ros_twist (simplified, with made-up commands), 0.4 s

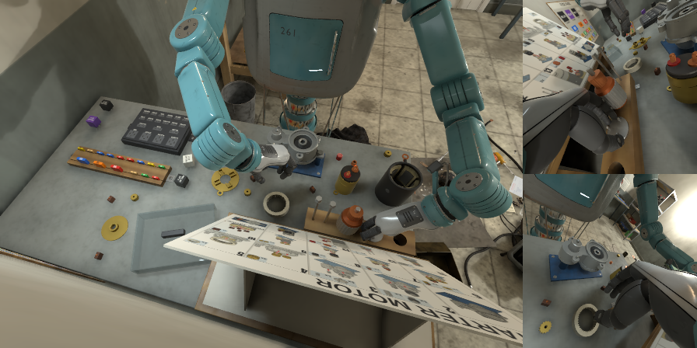R 535 5 132, 0 0 -100, -63 78 0, 35, tips 15 22 124, 21 72 125, 4 72 125. L 583 277 61, -5 -6 -100, -51 86 -3, 30, tips 15 -24 124, 24 -69 126, 6 -69 125. Base. Camera 847 83 668, -49 -16 -85, -26 97 -4

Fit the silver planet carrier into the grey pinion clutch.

right_twist: {linear: {x: 0.000, y: 0.000, z: 0.000}, angular: {x: 0.00, y: 0.00, z: 0.00}}
right_gripper: {position: 0.036}
right_thumb: {thumb_x: 0.000, thumb_y: 0.000, thumb_z: 0.000}
right_index: {index_x: 0.000, index_y: 0.000, index_z: 0.000}
right_middle: {middle_x: 0.000, middle_y: 0.000, middle_z: 0.000}
left_twist: {linear: {x: 0.000, y: 0.000, z: -0.001}, angular: {x: 0.00, y: 0.00, z: 0.00}}
left_gripper: {position: 0.020}
left_thumb: {thumb_x: 0.000, thumb_y: -0.012, thumb_z: 0.000}
left_index: {index_x: 0.000, index_y: 0.013, index_z: 0.000}
left_middle: {middle_x: 0.000, middle_y: 0.013, middle_z: 0.000}
cmd_vel: {linear: {x: 0.000, y: 0.000}, angular: {z: 0.000}}
